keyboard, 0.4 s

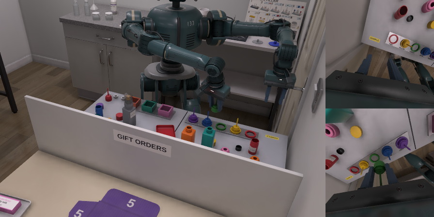R 242 670 1027, 16 97 19, -74 -1 67, 31. L 474 624 1014, -1 100 0, -96 0 28, 45. Base. Camera 795, 1 56 83, 100 -3 0

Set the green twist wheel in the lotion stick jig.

R> d32 f49 w5 e1 x8
